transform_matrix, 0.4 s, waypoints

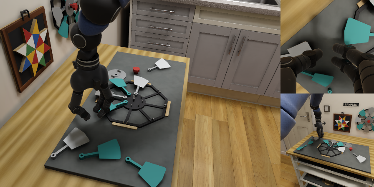R 698 -530 87, -1 -1 -100, -97 -25 1, 18, tips 0 -21 176, 15 20 178, -15 20 178. Base. Camera 804 35 609, -34 -72 -61, -92 38 7
matrix: 0.248 -0.969 -0.010 0.698 -0.969 -0.248 -0.012 -0.530 0.010 0.012 -1.000 0.087; gripper: 0.018; thumb: 0.000 -0.021 0.176; index: 0.015 0.020 0.178; middle: -0.015 0.020 0.178
base: 0.000 0.000 0.000

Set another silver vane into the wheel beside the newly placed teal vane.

matrix: 0.825 -0.565 -0.005 0.746 -0.565 -0.825 -0.008 -0.500 0.001 0.009 -1.000 0.083; middle: -0.015 0.019 0.178
